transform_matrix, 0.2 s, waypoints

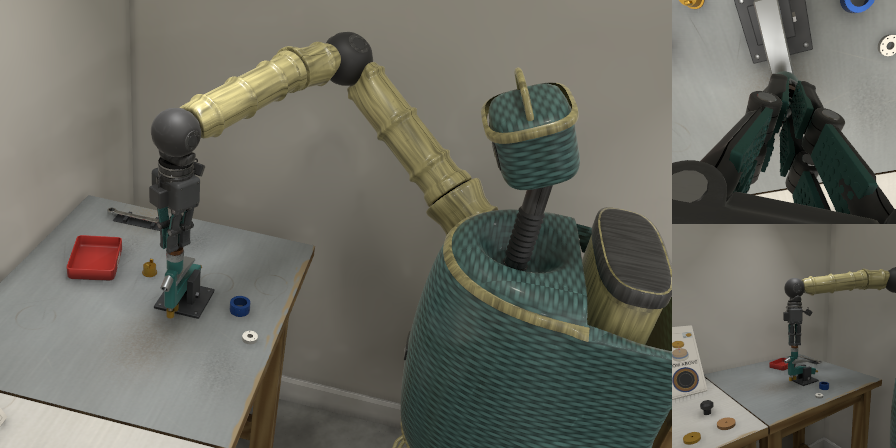R 684 -6 199, 0 -1 -100, -87 50 0, 6. Camera 244 1119 1033, 10 -84 -54, -97 -20 13
matrix: -0.500 -0.866 -0.001 0.684 -0.866 0.500 -0.012 -0.006 0.011 -0.005 -1.000 0.199; gripper: 0.006

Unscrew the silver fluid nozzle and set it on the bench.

matrix: -0.062 -0.998 -0.001 0.684 -0.998 0.062 -0.004 -0.005 0.004 0.001 -1.000 0.203; gripper: 0.000
